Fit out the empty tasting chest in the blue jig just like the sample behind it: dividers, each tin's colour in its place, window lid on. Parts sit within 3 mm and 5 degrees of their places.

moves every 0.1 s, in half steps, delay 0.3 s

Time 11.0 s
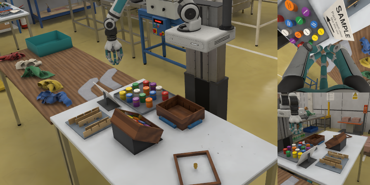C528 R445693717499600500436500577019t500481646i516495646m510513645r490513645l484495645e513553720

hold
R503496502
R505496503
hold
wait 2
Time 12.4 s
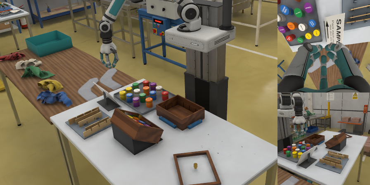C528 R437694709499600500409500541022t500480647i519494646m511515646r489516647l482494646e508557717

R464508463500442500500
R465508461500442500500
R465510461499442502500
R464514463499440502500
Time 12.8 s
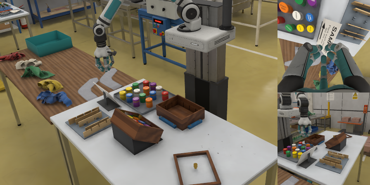C528 R429696701500600500400500498022t500480647i519494646m511515646r489516647l482494646e503562713

R463516462500440500500
R463518462500442500500
R464522463499442502500
R466524464499442502500
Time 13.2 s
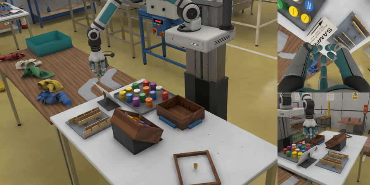C528 R421699693500600500411500455022t500480647i519494646m511515646r489516647l482494646e497568709

R466528464500442500500
R464532463500440500500
R466536464499440502500
R468540465499442502500
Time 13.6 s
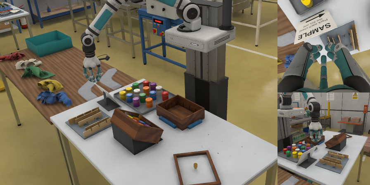C528 R413704684500600500438500421022t500480647i519494646m511515646r489516647l482494646e492577705

R469544466499442502500
R468548468499442502500
R470550469499442502500
R472554470502444501500
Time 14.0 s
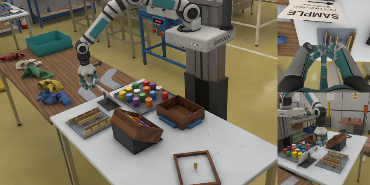C528 R406713676500600500478500402022t500480647i519494646m511515646r489516647l482494646e486589700

R475558472501446503500
R477560473499448502500
R477560476499450502500
R480560480500456500500
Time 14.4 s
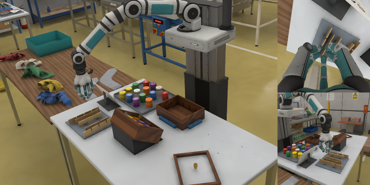C528 R399725669500600500520500402022t500480647i519494646m511515646r489516647l482494646e482605696

R485550486500466500500
R490536489499476502500
R496518495499486502500
hold
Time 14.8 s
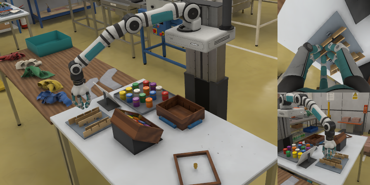C528 R394738664501600500553500415022t500480647i519494646m511515646r489516647l482494646e480627694

hold
hold
R503516502
R502534504
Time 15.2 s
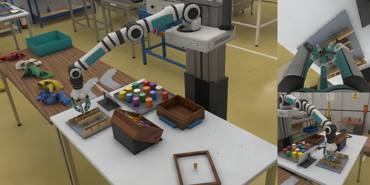C528 R393742663500600500560500420022t500480647i519494646m511515646r489516647l482494646e481638694

R504540505e522590510
R507528504499500502500e519570507
R508512503e511540502
R506502502
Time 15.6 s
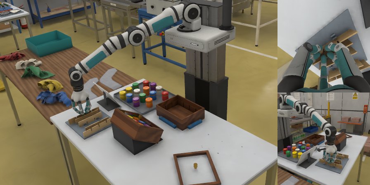C528 R392747664501600500560500420022t500480647i519494646m511515646r489516647l482494646e482645694

Rm501501501r500501500
Rt500502500i499501500m500500501r501499500l501500500
Rt500506500i495502500m498497501r503497500l504501500
Rm497497500
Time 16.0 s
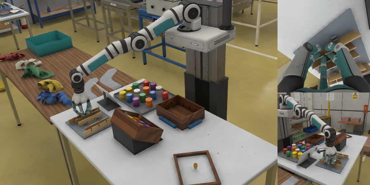C528 R393749664500600499560500420022t500480647i519494647m511514646r488515646l482494646e485655695

Rt500506500i495501500m497496500r503496500l505502500
Rt500506500i495502500m500500499r502498500l505502500
Rt500506500i494502500r500500499l505503500
Rt500506499i494503499r500501499l506503499
Rt500507499i493503499l507503499
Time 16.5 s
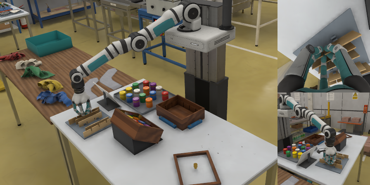C528 R393749664500600500560500420014t500486647i515495647m509512647r491512647l485494647e485655695

Ri491504501l508503500
Ri491503500l509503500
R504498500t500506496i492503494m498497498r502496498l508502495
R503488499i492503492m498496498l508502493e490470496
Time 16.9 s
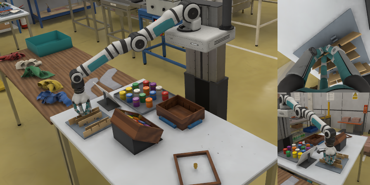C528 R393749664500600500560500420011t500491648i512496649m509513646r491513646l488496648e485655695

R503474499i492502492r502495498e478428493
R501452498i493502494l507502495
R503438502
R503432502l507502496
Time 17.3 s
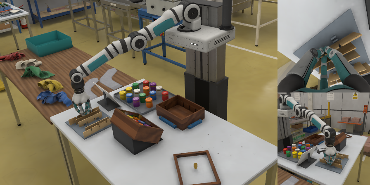C528 R393749664500600500560500420010t500493648i511497650m509513646r491513646l489497649e484653695

R503436502t500504498i493502496l506502496
R503448502
R503464502
R503482502
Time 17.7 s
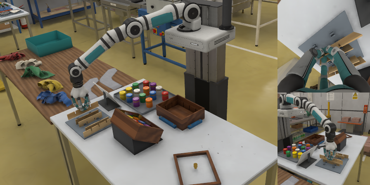C528 R392738664500600500560500420010t500493647i511497648m508513646r491513647l489497648e480631694

R502492501t500503497i494503496
Rl506503496
hold
Rl505503496
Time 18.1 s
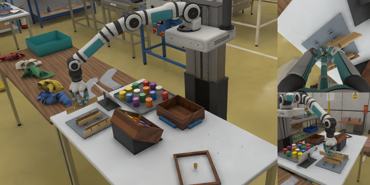C528 R393730664500600500560500420010t500493647i511497648m508513646r491513647l489497648e480623694

Rl505503497
B498499500
Rl505503497 B496498500
Ri495503496 B494497500
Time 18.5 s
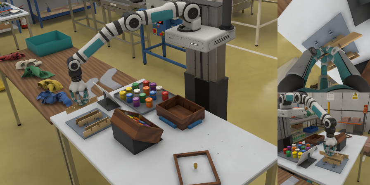C528 R392730664500600500560500420010t500493646i511497648m508514646r492513647l489497647e480623694

R503496502 B492496500
Ri495503497l504503497 B491496500
Rt500503498 B491496500
B492496500
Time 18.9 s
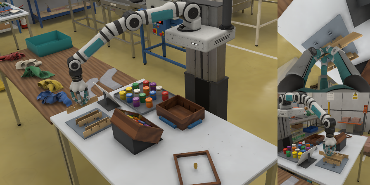C528 R393730665500600500560500420010t500493646i511497648m508514646r491514647l489497647e481623695

Ri495503497 B493496500
B493496500
B495497500
B497498500
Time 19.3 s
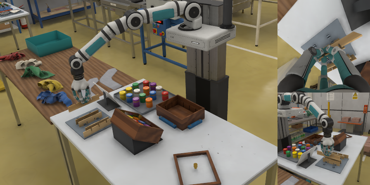C528 R395730669500600500560500420010t500493646i511497647m508514646r492514647l489497647e482623699

Ri496503497
hold
hold
Rt500502498l503504497
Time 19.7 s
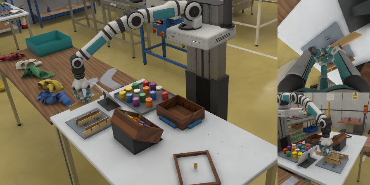C528 R396730672500600500560500420010t500493646i511497647m508514646r492514647l489497647e483623701

Ri496504497
Rl503504498
hold
hold
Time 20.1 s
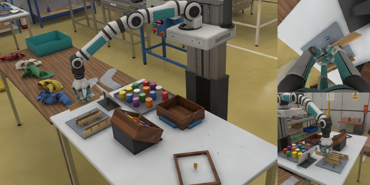C528 R396730671500600500560500420010t500493645i512497647m508514646r492514647l488497647e483623702

hold
hold
hold
R503496502e500504500
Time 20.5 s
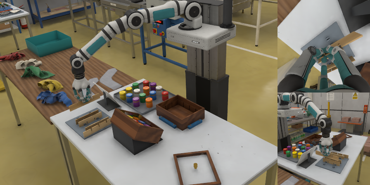C528 R396730672500600500560500420010t500493645i511498647m508514646r491514647l488498647e483623702

hold
Ri497504498e500508500
Re501508498
Re503510499
Re503510499
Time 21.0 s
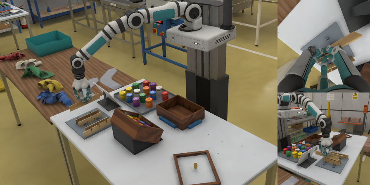C528 R396730672500600500560500420010t500493645i511498647m508514646r491514647l488498647e483623702

R503496499e503514499
Re503514499
Re504516500
Re504518500
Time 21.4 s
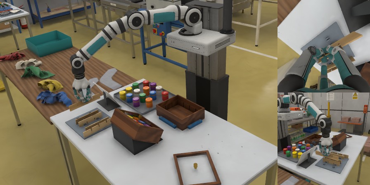C528 R396730672500600500560500420010t500493645i512498647m508514646r492514647l488498647e484624702

Re504518500
Re504518500
Re504520500
Re504522500
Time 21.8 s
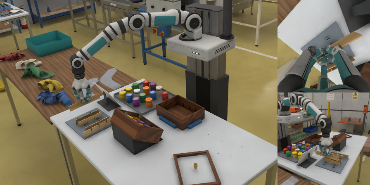C528 R396730671500600500560500420010t500493645i512498647m508514646r492514647l488498647e484626702

Re504522500
Re504522500
R503498502e504522500
Re504524500
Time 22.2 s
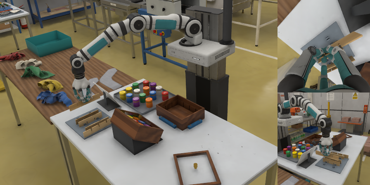C528 R396730671500600500560500420010t500493645i512498647m508514646r492514647l488498647e486629702

Rl502504498e504526500
R502498501e504526500
Re503524499
Re502520501
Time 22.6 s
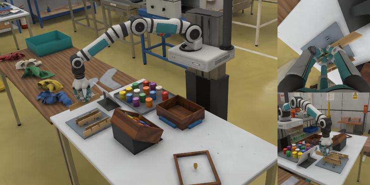C528 R396730672500600500560500420010t500493645i512498647m508514646r492514647l488498647e487632703

hold
Re500514500
hold
hold
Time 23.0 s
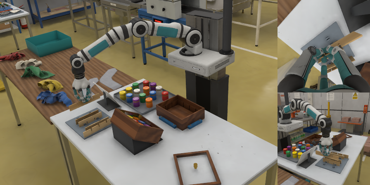C528 R396730672500600500560500420010t500493645i512498647m508514646r492514647l488498647e488636703

hold
hold
R502500501
hold
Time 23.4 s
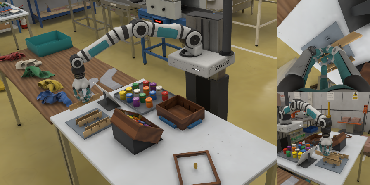C528 R396730672500600500560500420010t500493645i512498647m508514646r492514647l488498647e488637703

hold
hold
hold
Rt500502499i497504498
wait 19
R514486493500502500500
R529474481500506500500
R543462463500512500500
R551460447500516500500
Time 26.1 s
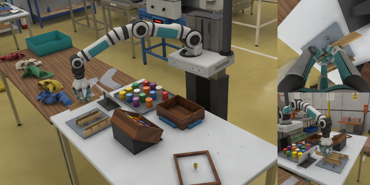C528 R396730672500600500560500420011t500493645i512498647m508514646r492514647l488498647e488638703

R553460432500518500500
R555464421500520500500
R556470417500522500500i498504497
R557476418500524500500
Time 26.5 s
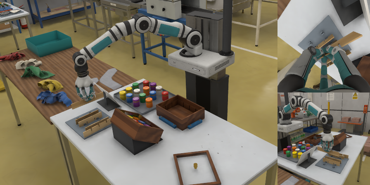C528 R403724664500600500553500415011t500493645i512498647m508514646r492514647l488498647e494629701

R564480422498526499500i498504498
R572484428498526499500
R583488444500528500500
R592494459500528500500
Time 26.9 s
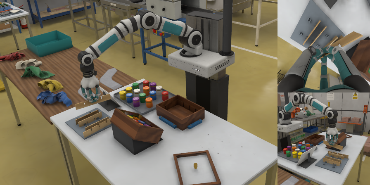C528 R415717647499600500539500408011t500493645i512498647m508514646r492514647l488498647e501622694

R599498475498528499500
R602500489498530499500
R604500498498530499500i497504498
R603500502500530500500
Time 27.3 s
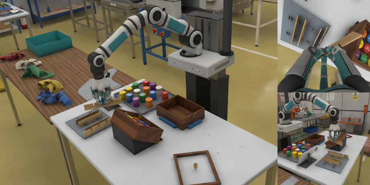C528 R433715634499600500519500402011t500493645i512498647m508514646r492514647l488498647e510614689

R603504506501530498500
R602506511499530497500
R602506515498530499500
R601508520500530500500
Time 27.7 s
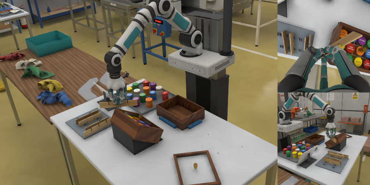C528 R455716632499600500497499400011t500493645i512498647m508514646r491514647l488498647e522603691

R600510521501530498500
R600512521499528497500
R599514523498526499500
R600516526500526500500
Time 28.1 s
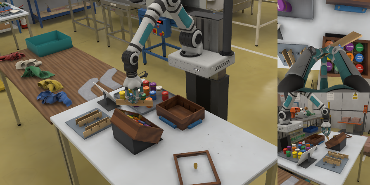C528 R477718635498600500474499403011t500493645i512498647m508514646r491514647l488498647e534594695

R599518523501526498500
R597520522499524497500
R599522520498524499500
R598522518500522500500
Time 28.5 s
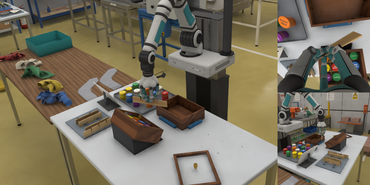C528 R498721640498600500455499411011t500493645i512498647m508514646r491514647l488498647e544589699

R590522512500518500500
R578524507499514497500
R560518503499510497500
R539512501498508499500
